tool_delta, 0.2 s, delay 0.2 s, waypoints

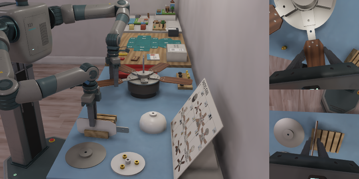R -206 694 1100, 0 100 0, 19 0 98, 25. L -134 661 1505, -2 100 -1, 35 0 -94, 84. Base. Camera 771, -1 43 90, 100 1 0

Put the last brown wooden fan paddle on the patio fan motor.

R500500501500501500475 L504500500500498501490 B500500500
